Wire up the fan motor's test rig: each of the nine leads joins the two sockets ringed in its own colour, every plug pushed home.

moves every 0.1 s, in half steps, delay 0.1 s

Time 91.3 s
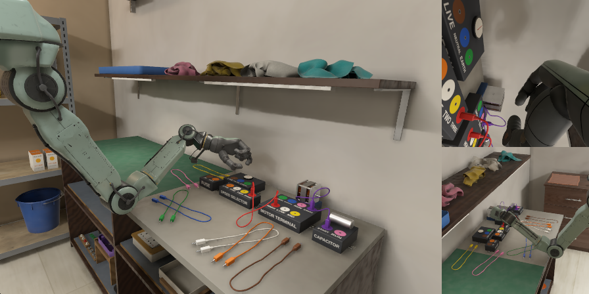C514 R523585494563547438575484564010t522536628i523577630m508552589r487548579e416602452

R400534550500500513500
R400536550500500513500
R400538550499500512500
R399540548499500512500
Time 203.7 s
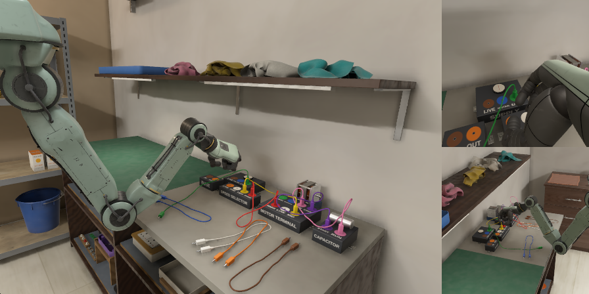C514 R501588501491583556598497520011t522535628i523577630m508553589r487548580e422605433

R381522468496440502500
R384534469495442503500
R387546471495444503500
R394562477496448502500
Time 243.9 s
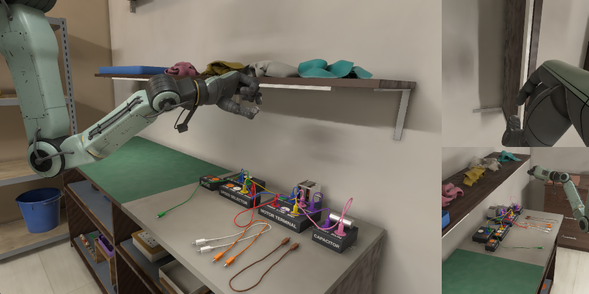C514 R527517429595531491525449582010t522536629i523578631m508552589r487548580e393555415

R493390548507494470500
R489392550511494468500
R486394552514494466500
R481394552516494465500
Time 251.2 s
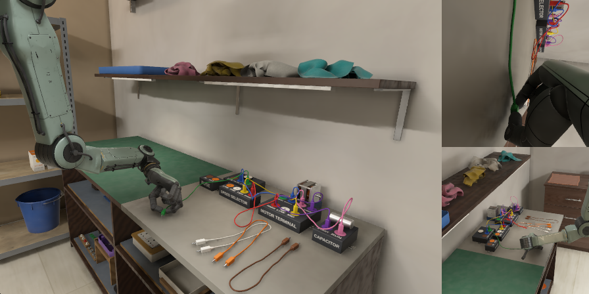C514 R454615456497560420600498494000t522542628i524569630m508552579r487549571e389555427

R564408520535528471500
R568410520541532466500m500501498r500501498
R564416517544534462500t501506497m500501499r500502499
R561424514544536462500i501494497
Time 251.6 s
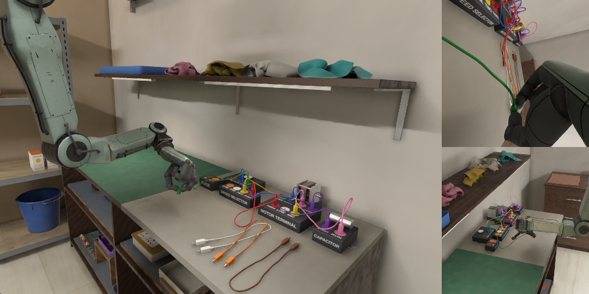C514 R468597462497580441594482470000t522542628i525569630m508554576r487550568e392554429

R560430512544534462500t502508496i501493497
R561432514544534462500t502509495i501492496
R563432513544534462500t502510495i502491496
R568428515544534462500
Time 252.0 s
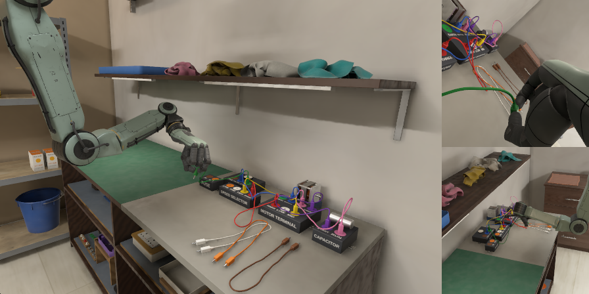C514 R482582466510595471575474439000t522542628i524568630m508554576r487552567e397553432

R572428518541532466500
R564436517531526473500
R550452515522516482500
R527474509511508490500
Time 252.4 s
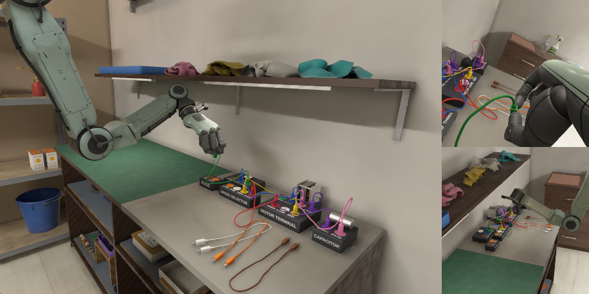C514 R497567470528596494553479418000t522542628i526568630m508554576r487552567e405551438

R507492501t502507496i500494497
Rt501504498i499497499
hold
hold
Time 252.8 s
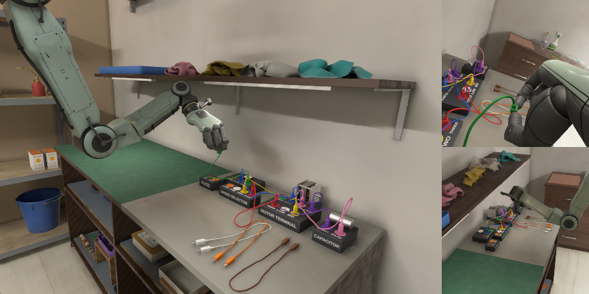C514 R499565471531595496551480416000t522542628i524568631m508554576r487552567e407550440

Rt502505498
hold
R500502500
hold
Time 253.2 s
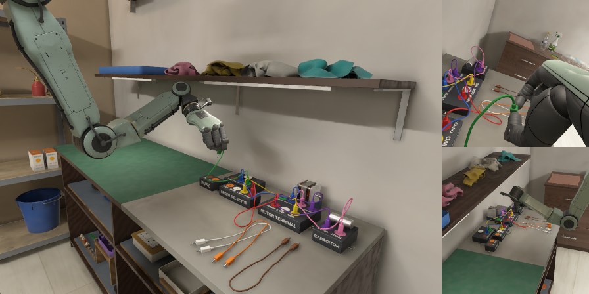C514 R499565471531595496551480416000t523542628i524568631m508554576r487552567e407550440

hold
hold
hold
hold
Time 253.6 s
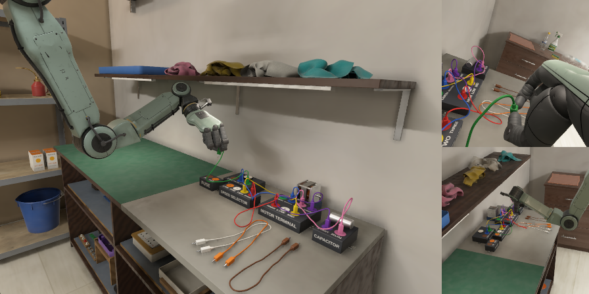C514 R500565471531595496551480416000t523542628i524568631m508554576r487552567e407550440

hold
hold
hold
R500506500
R500518500e499518498
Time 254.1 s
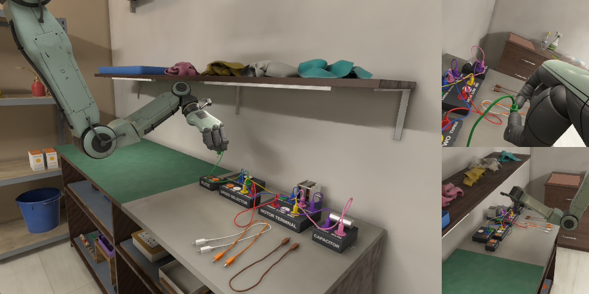C514 R500565471531595496551480416000t523542628i524568631m508554576r487552567e407550440

R500534500e500536500
R500544500e499544498
R500548500e496542497
R500546500e498540496
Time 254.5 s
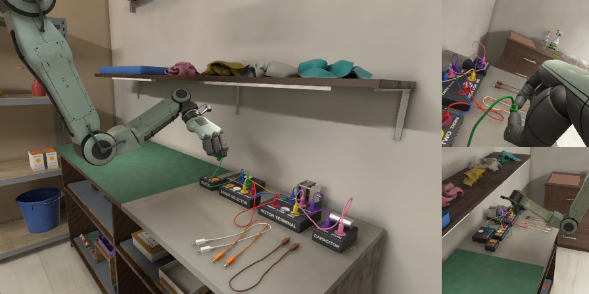C514 R499572471531595496551480416000t523542628i524568631m508554576r487552567e407556439

R500540500e499540498
R500540500e500540500
R500538500e500540500
R500538500e500540500
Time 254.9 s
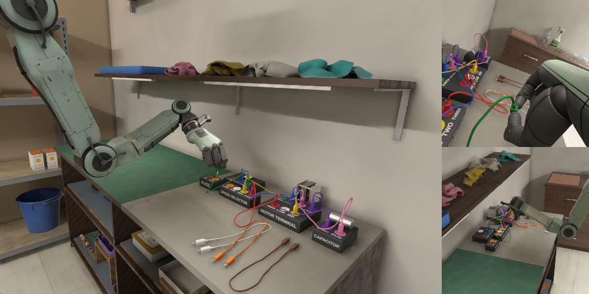C514 R499582471531595496551480416000t523542628i524568631m508554576r487552567e407565439

R500538500e500540500
R500538500e500540500
R500536500e500540500
R500528500e501540502
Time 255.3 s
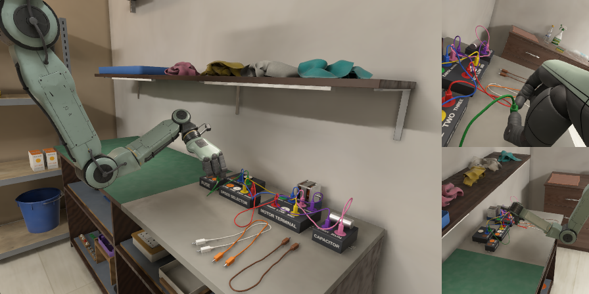C514 R499591471531595496551480416000t523542628i524568631m508554576r487552567e407574439

R500516500e504528503
hold
hold
hold
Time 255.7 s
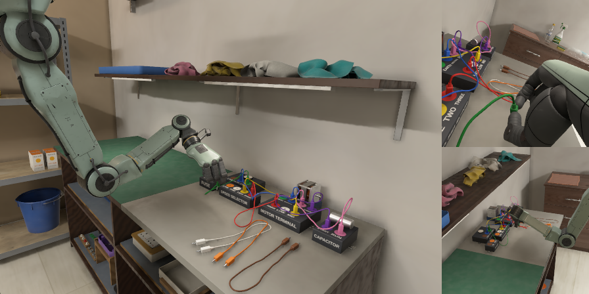C514 R500595471531595496551480416000t523542628i524568631m508554576r487552567e407580440

hold
hold
R521486480506508495500t501507497i501495498
R541466457513516489500
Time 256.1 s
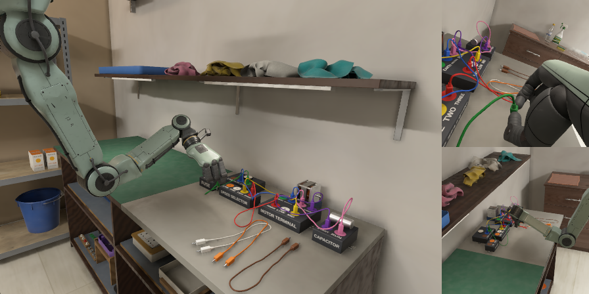C514 R500595471531595496550480416000t523542628i524568631m508554576r487552567e407580440

R532446430525520479500t501508497i501494498
R518434411536522469500t501508496i501493497
R526426413539526462500t502510495i502492496
R546428432538528463500t502508496i501493497
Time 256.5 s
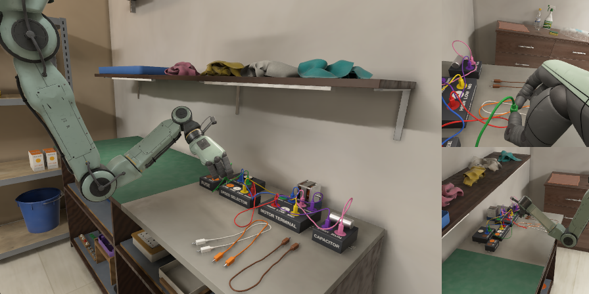C514 R508582455549587510533493406000t522542629i524568631m508554576r487552567e407581434

R580456482533522472500t502510495i501492496
R607486531530516483500t502511494i501490495
R613506560526512489500t502513494i502489495
R607514572524510495500t502514493i502488494
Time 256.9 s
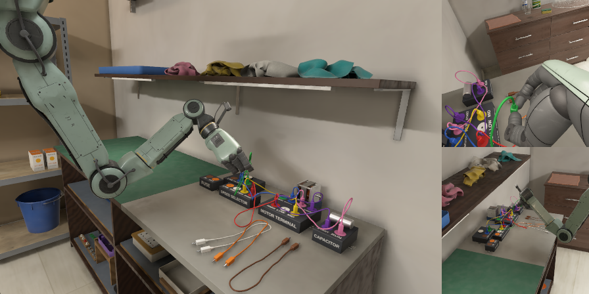C514 R528573454566572522518513403000t522542628i524568631m508554576r487552567e416578435

R596522571522508500500t503515492i503486493
R587530566520508504500
R577538560514506506500
R561544550508506512500t502515492i501485491
